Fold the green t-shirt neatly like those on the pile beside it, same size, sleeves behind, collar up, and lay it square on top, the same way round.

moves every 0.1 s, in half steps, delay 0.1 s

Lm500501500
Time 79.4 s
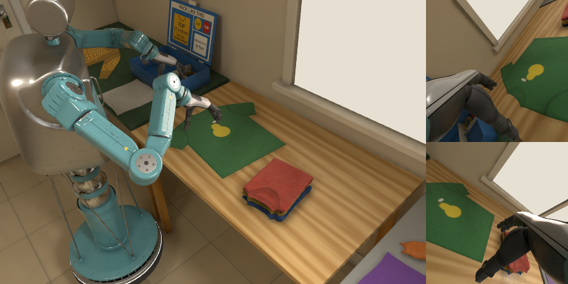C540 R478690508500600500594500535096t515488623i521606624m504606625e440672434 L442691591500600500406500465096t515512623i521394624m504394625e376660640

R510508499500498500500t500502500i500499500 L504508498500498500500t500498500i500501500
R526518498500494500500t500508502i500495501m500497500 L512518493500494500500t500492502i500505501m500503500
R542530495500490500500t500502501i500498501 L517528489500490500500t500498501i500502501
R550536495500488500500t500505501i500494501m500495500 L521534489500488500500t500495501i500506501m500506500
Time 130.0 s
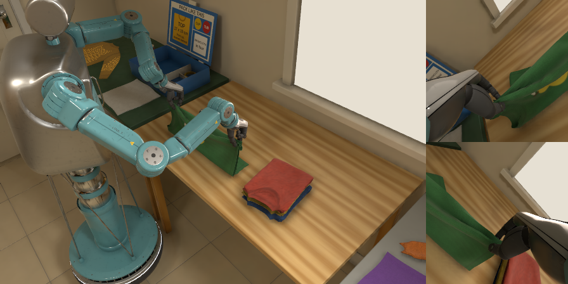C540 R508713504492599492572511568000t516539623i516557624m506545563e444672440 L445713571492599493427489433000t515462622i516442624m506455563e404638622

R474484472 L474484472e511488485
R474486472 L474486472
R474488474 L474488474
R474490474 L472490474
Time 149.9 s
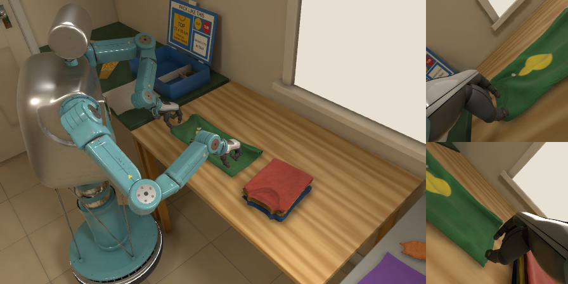C540 R503734500508599507573490568015t515525624i516567625m506543574e436695425 L442734567508599507426510433015t516475624i516433625m506457574e415662614

R489518491 L491518491m500500501
Rm500500501 Li500499500
hold
hold
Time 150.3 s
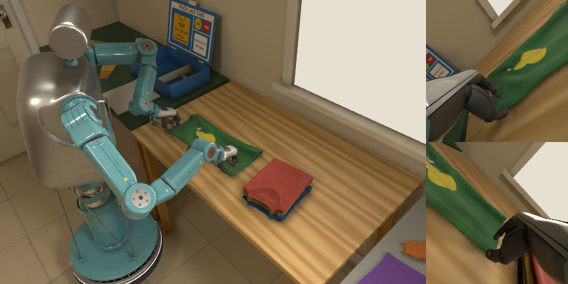C540 R501738497509599508573488567016t515525624i516568626m506543575e433695422 L440738565509599508427512433016t515475624i515432625m506457574e416667611

R500506500 L500504500
R500510500 L500510502
R500514500 L502514502
R502516500500500498500 L502516502e500504498
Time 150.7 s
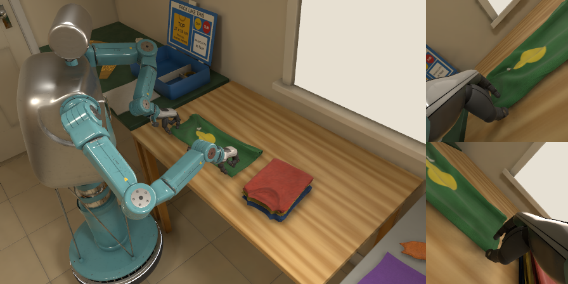C540 R501739497508599508573488568016t515525624i516568626m506544574e432695422 L440739565509599509427512433016t515475624i515431625m506457574e416667611

R502518500 L500516500e502502496
R502516500 L500516502
R500514500 L500514502
R500512500 L500512502
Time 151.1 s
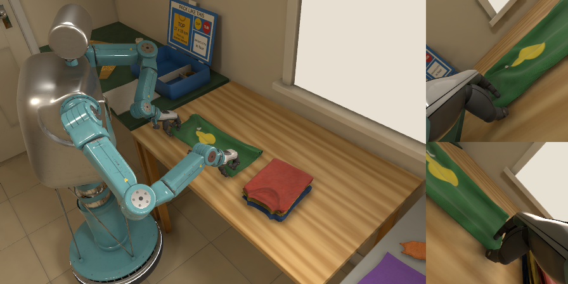C540 R501742497510599508573488568016t515525624i516568626m506544574e432697423 L440743565509599508427512433016t515475624i515431625m506457574e416668610

R500510500
L502510502500500500500
hold
Lt500502500
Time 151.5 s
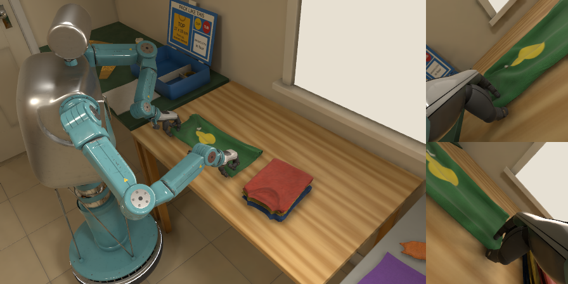C540 R501743497510599508573488568016t515525624i516568626m506544574e432697423 L440743565509599508427512433015t515474624i515431625m506457574e415669610

Ri500499500 Lt500500501i500502500
Rt500504500i500495499m500500499 Lt500497500i500503500
R500512500t500507499i500493498m500500497 L500510502t501494499i501506499m500500497
Rt501509498i501491498 Lt501491498i501508498
R502512502t501509498i501493498m500500497 Lt501491498i501508498m500500497
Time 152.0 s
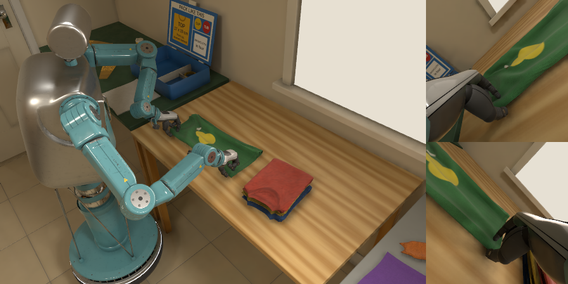C540 R501743497509599508573488568012t515527624i516563624m507544573e432697423 L440743565508599507427511433012t515473624i516435625m506457573e415669610

Rm500500497 L504510504m500500497
Rt500504500m500500497 Lm500500497
Ri500498500m500500497 Lt500497500i500503500m500500497
Rt500503500m500500497 Lm500500497
